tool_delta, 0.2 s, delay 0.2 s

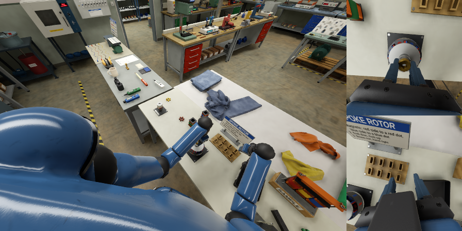R 455 714 275, 21 91 35, 85 0 -52, 50. L 169 732 353, 0 100 0, 49 0 -87, 31. Base. Camera 862, 0 78 62, 100 0 0

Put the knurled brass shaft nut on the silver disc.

R500500500 L499501504500500500470 B500500500
